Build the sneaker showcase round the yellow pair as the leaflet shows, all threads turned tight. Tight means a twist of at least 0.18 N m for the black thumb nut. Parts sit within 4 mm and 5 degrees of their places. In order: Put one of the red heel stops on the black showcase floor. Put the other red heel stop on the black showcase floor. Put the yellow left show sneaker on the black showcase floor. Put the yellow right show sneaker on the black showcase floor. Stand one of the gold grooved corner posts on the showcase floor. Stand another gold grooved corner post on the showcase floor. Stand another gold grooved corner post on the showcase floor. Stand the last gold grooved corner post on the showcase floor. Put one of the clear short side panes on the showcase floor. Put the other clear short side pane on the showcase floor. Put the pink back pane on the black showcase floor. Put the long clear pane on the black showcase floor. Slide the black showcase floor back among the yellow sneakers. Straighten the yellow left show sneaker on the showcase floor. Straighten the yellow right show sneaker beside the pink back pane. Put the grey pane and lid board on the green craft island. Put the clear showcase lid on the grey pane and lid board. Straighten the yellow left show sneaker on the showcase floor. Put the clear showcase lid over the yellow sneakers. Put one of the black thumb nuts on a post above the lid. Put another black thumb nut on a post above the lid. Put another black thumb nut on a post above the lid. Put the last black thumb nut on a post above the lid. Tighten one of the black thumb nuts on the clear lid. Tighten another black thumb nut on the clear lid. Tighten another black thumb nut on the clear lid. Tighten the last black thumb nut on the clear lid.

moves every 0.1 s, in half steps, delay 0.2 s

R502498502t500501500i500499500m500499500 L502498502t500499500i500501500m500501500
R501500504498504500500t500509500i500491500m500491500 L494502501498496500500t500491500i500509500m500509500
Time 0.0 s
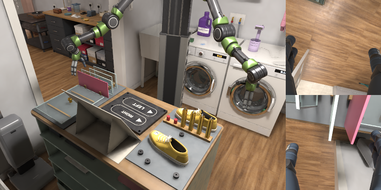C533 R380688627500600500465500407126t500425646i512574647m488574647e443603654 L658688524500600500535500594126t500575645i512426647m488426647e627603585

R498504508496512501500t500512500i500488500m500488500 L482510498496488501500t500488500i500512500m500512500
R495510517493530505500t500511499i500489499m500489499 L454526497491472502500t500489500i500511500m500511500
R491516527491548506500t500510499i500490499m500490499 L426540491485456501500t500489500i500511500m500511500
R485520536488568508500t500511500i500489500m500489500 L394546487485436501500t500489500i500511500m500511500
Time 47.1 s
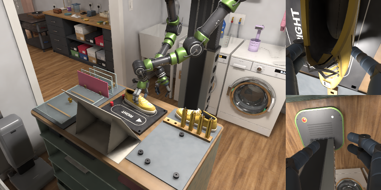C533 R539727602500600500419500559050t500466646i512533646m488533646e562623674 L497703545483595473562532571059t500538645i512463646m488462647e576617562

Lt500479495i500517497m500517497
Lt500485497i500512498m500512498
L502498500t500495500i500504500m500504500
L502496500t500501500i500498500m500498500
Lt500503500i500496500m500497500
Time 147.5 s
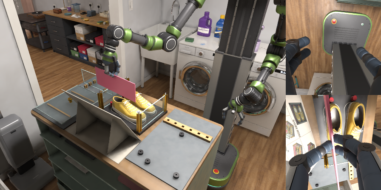C533 R460643524509598515562483576000t500492644i512506646m488507646e536612570 L646728526500600500419500559084t500551645i512451647m488450646e707622569

R504496499
R510496490
R517496477500500502500
R525498456497498504500
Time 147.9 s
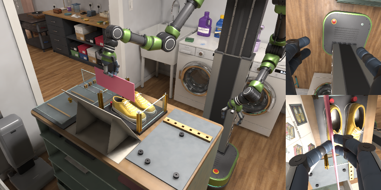C533 R459643524509598515562483576000t500492644i512506646m488507646e536612571 L645728526501600500419501559084t500551645i512451647m488450646e706622569

R533500439497498505500
R533502435495502505500
R531506445497508505500
R520518469497508504500
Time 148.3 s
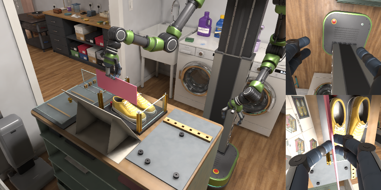C533 R463644516507599514562485577000t500492644i512506646m488507646e538612568 L645728526501600500419500559084t500551645i512451647m488450646e706622569

R510526492
R504522503
hold
hold
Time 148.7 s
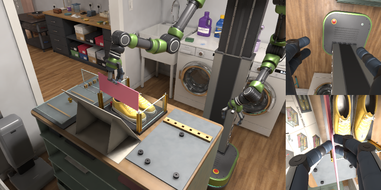C533 R466647510506599512565487575000t500492644i512506646m488507646e541613566 L646728526500600500419500559084t500551645i512451647m488450646e706622569

hold
hold
R502498502
R502500502
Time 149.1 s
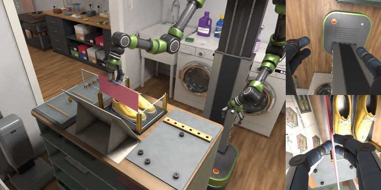C533 R466648511506599512565487575000t500492644i512506646m488507646e541614566 L645728526501600500419500559084t500551645i512451647m488450646e706622569

R501506504
R502510502
R502514502
R504514501
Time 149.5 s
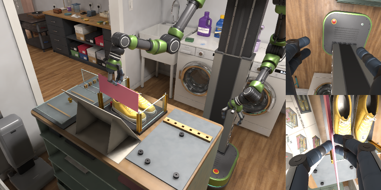C533 R466649511506599512565487575000t500492644i512506646m488507646e541614567 L646728526500600500419500559084t500551645i512451647m488450646e706622569

R506510499
R507506497
R507504497
R504506499
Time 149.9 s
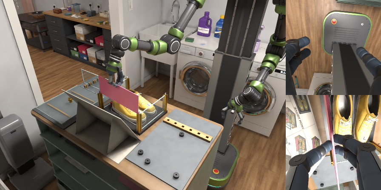C533 R466652511506599512565487575000t500492644i512506646m488507646e542614567 L645728526501600500419500559084t500551645i512451647m488450646e706622569

R504510501
R502512502
R497512505498500498500
R495510507495500495500
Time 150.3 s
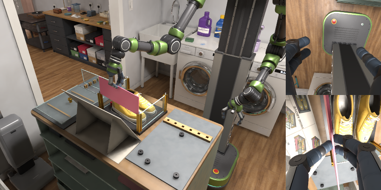C533 R466653510506599512565487575000t500492644i512506646m488507646e543615567 L646728526500600500419500559084t500551645i512451647m488450646e706622569

R495506507
hold
hold
hold
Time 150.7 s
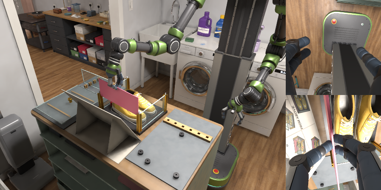C533 R465656511508599510565487575000t500492644i512506646m488507646e542615568 L646728526500600500419500559084t500551645i512451647m488450646e706622569

Rt500523487m500479488
R502498500
R502508500
R502524500
R504548503
R504570503
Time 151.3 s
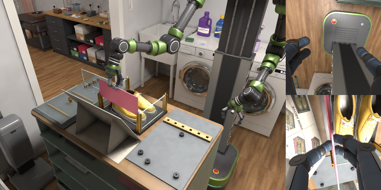C533 R465657511508599510565487575000t500492644i512506646m488507646e542615568 L646728526500600500419500559084t500551645i512451647m488450646e706622569

R504584503
R502588500500500500500
R502580500
R502566500
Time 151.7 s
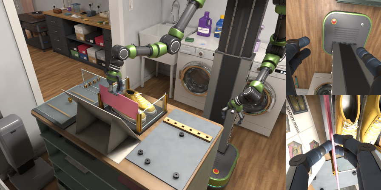C533 R465668511508599510565487575000t500492644i512506646m488507646e543616569 L646728526500600500419500559084t500551645i512451647m488450646e706622569

R502548502
R502534502
hold
R504506501
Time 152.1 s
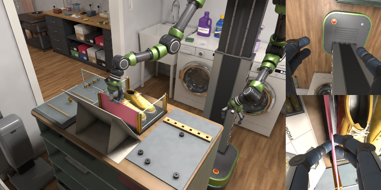C533 R465681511508599510565487575000t500492644i512506646m488507646e542615568 L645728526501600500419500559084t500551645i512451647m488450646e706622569

hold
hold
hold
R502498500t500518491i500484492m500484492
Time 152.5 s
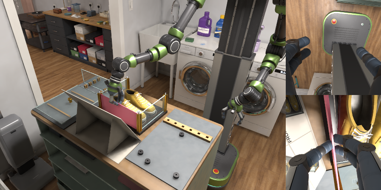C533 R465684511508599510565487575000t500492644i512506646m488507646e542615568 L646728526500600500419500559084t500551645i512451647m488450646e706622569

Rt500506498i500494498m500494498
R502496500t500499500i500501500m500501500
Rt500498500i500502500m500502500
Rt500497499i500503499m500503499
R502494502t500496499i500504499m500504499
R502484500t500491500i500509500m500508500
R502470500t500493501
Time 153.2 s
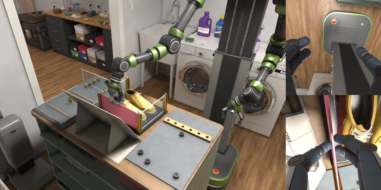C533 R465683511508599510565487575003t500489645i512509647m488509646e542615568 L646728526500600500419500559084t500551645i512451647m488450646e706622569

R502446500m500505501
R498428508m500503501
R482422537500498498500
R463426572
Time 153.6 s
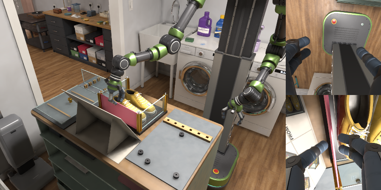C533 R465679511508599510565487575019t500481645i512517646m488517646e543615569 L646728526500600500419500559084t500551645i512451647m488450646e706622569

R447428600500498498500
R441428613
R438426616502496500500
R440426618
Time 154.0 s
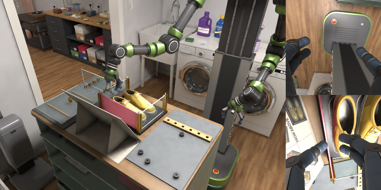C533 R460666521509599510564487576020t500481645i512518646m488518647e540616573 L646728526500600500419500559084t500551645i512451647m488450646e706622569

R440426617502496500500
R440426617
R438426616500496498500
R440428618
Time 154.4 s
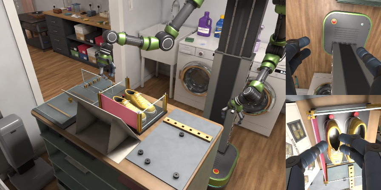C533 R448653542508599511563486577020t500481645i512518646m488518647e534614580 L645728526500600500419500559084t500551645i512451647m488450646e706622569

R440428618502496498500
R440428618
R440426617502496500500
R440426617
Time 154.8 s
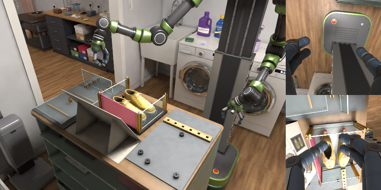C533 R437640563509599511561486578020t500481645i512518646m488518647e524607587 L645728526500600500419500559084t500551645i512451647m488450646e706622569

R440424617500498500500
R440426615500498500500
R446432606
R455442593502498500500
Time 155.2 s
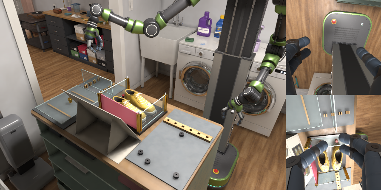C533 R426628584509599512559485579020t500481645i512518646m488518647e513597596 L645728526500600500419500559084t500551645i512451647m488450646e706622569

R468456567502498500500
R481468545
R491482523
hold
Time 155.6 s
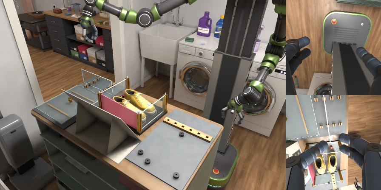C533 R416617601509599512558484580020t500481645i512518646m488518647e505584604 L645728526501600500419500559084t500551645i512451647m488450646e706623569

hold
hold
R504500501 L502502500
R504506501e500508500 L502508500e502508498
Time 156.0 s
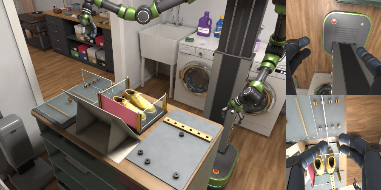C533 R415615604509599513558484580020t500481645i512518646m488518647e503581606 L645728526501600500419500559084t500551645i512451647m488450646e706623569

R504516501e500518500 L502518500e502520498
R504528499e498530500 L502530500e502532500
R504540499e500540500 L502542500e500542500
R504550499e500548500 L504552501e498548498
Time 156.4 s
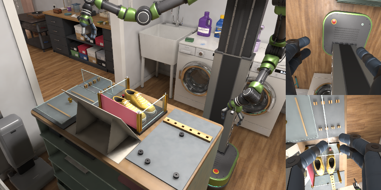C533 R415618604509599513558484580020t500481645i512518646m488518647e503582606 L645730526501600500419500559084t500551645i512451647m488450646e706624569

R504556501e500550500 L502558500e497552495
R504556501e500550502 L502558498e497552495
R504552501e500548502 L502552498e498550498
R504548501e500548502 L502550500e500550498
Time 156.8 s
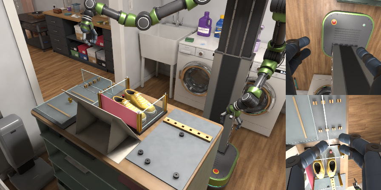C533 R415627604509599513558484580020t500481645i512518646m488518647e504590606 L645739526501600500419500559084t500551645i512451647m488450646e706632569

R504544501e498546502 L502546500e502548500
R504544501e498546502 L502548500e502550498
R504544501e498546502 L504546501e502550500
R504546501e500548502 L504550501e502550500
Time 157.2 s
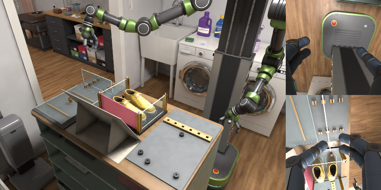C533 R415636604509599513558484580020t500481645i512518646m488518647e504599606 L645748526500600500419500559084t500551645i512451647m488450646e706641568

R504550501e500550500 L502552500e500550498
R504548501e500548500 L502550500e500550498
R504546501e500546500 L502548500e502550498
R504546501e498546502 L502548500e500550500
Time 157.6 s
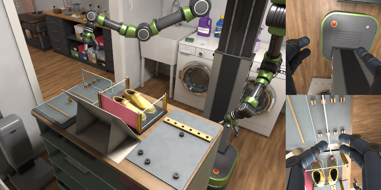C533 R415645604509599513558484580020t500481645i512518646m488518647e504608606 L645757526501600500419500559084t500551645i512451647m488450646e706650568

R504544501e498546502 L502548500e502550500
R504546501e498548500 L502548500e500550500
R502546500e498548500 L502548500e500550500
R502546498e498548500 L502548500e502550500
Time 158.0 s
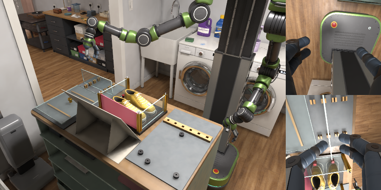C533 R415654604509599513558484580020t500481645i512518646m488518647e504617606 L645766526500600500419500559084t500551645i512451647m488450646e706659568

R502548498e498548500 L502550500e500552500
R504548501e500550500 L502550500e500552500
R504548501e500550502 L502550500e500552500
R504548501e500550502 L502550498e500552500
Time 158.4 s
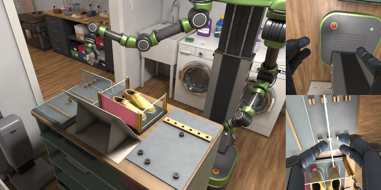C533 R415663604509599513558484580020t500481645i512518646m488518647e504626606 L645775526501600500419500559084t500551645i512451647m488450646e706668568

R504546501e500548502 L502548500e502550500
R504540501e498546502 L502544500e502548500
R504530501e498540502 L502534500e505544503
R502520500e498528502 L502522500e504530503
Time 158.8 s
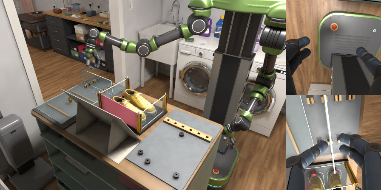C533 R415672604509599513558484580020t500481645i512518646m488518647e504635606 L646784526501600500419500559084t500551645i512451647m488450646e706677569

hold
L502504500
hold
hold
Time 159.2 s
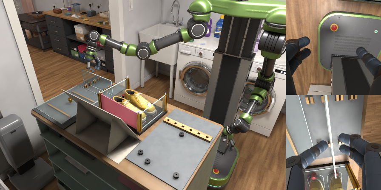C533 R415675604509599513558484580020t500481645i512518646m488518647e503641606 L645787526501600500419500559084t500551645i512451647m488450646e706683569

hold
R504512501
R504526501
R504544501
R504554501
R504554499
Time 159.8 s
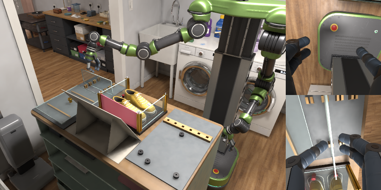C533 R415678604509599513558484580020t500481645i512518646m488518647e504642606 L645788526501600500419500559084t500551645i512451647m488450646e706683569

R504542499
R504524501
R504510501500498500500
hold
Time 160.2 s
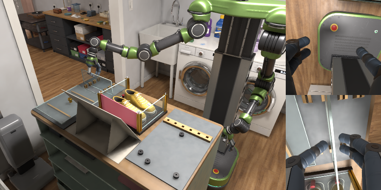C533 R415687604509599513558484580020t500481645i512518646m488518647e505644606 L645788526501600500419500559084t500551645i512451647m488450646e706683569

hold
hold
R500496502t500504500i500495500m500495500
R499496504498502502500
R499496504m500495500
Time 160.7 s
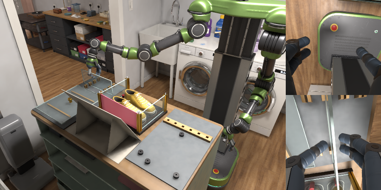C533 R415688604509599513557484580020t500481645i512518646m488518647e505645606 L645788526501600500419500559084t500551645i512451647m488450646e706683569

Rt500504500i500495500m500495500
R502498500500500500500i500495500m500495500
Rt500504501i500495500m500495500
Rt500504501i500495500m500495500
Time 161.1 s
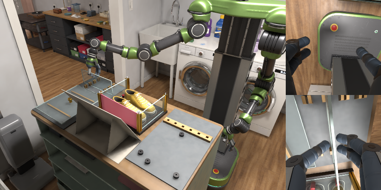C533 R415688604509599512558485580010t500485645i512513647m488513647e505644606 L645788526501600500419500559084t500551645i512451647m488450646e706683569

Rt500504500i500495500m500494500
Rt500506500i500499500m500499500
R504496501t500510495i500492496m500492496
R502486500t500520489i500485492m500484492
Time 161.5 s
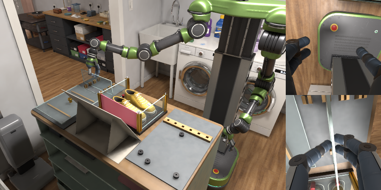C533 R415688604509599512558485580001t500490646i512508647m488508648e505644606 L645788526501600500419500559084t500551645i512451647m488450646e706683569

R502470502t500526483i500478488m500477487
R501444504
R504426501i500478489m500477488
R508404481i500478488
R513392458
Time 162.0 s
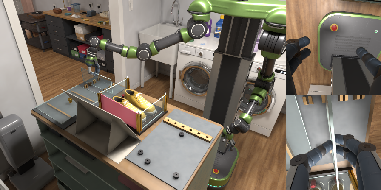C533 R414686604509599512558485580000t500492645i512507646m488507647e504643606 L645788526501600500419500559084t500551645i512451647m488450646e706683569

R515378436500502502500
R519372424
R528380410500504500500
R539394396500504500500
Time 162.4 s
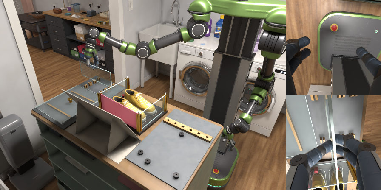C533 R415666599508599512558485580000t500492644i512507646m488507647e502639603 L645788526501600500419500559084t500551645i512451647m488450646e706683569

R556428381500506502500
R569460371
R578484367499506504500
R581492371
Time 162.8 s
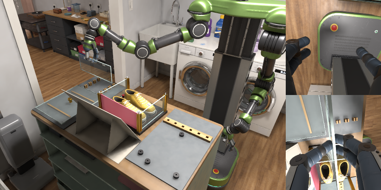C533 R421648581508599512561486578000t500492644i512507646m488507647e501635594 L645788526501600500419500559084t500551645i512451647m488450646e706683569

R582490386
R576488407
R562486437500500500500
R545488460
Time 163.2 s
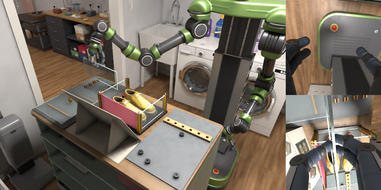C533 R434646557506599511563488577000t500492644i512507646m488507647e507643581 L645788526501600500419500559084t500551645i512451647m488450646e706683569

R526490481500498498500
L502500500
hold
R502498500500500500500
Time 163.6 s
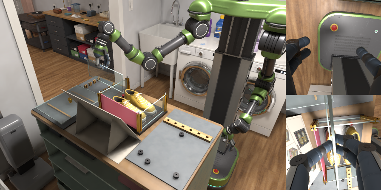C533 R443644548506599512563487577000t500492644i512507646m488507647e510646575 L645788526501600500419500559084t500551645i512451647m488450646e706683569

hold
R504496501
B494504500
B484510500
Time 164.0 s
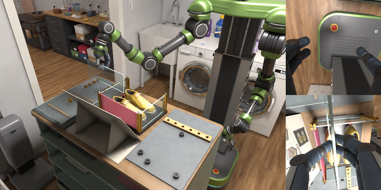C533 R443644548506599512562487577000t500492644i512507646m488507647e510646575 L646788526501600500419500559084t500551645i512451647m488450646e706683569

B472517500
Rt500524486m500477487 B462523500
B454528500
B450531500
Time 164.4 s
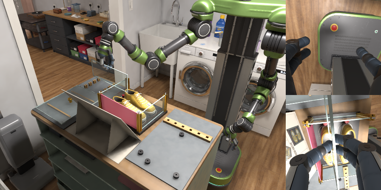C533 R451645551507599512562486577000t500492644i512507646m488507647e517646578 L654788530501600500419501559084t500551645i512451647m488450646e713682572

B448532500
B448531500
B451529500
B457526500
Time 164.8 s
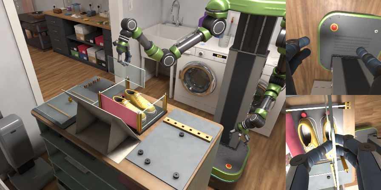C533 R477644562506599512562487577000t500492645i512507646m488507646e540646587 L679788540500600500419500559084t500551645i512451647m488450646e736682582

B464522500
B474516500
B485509500
hold
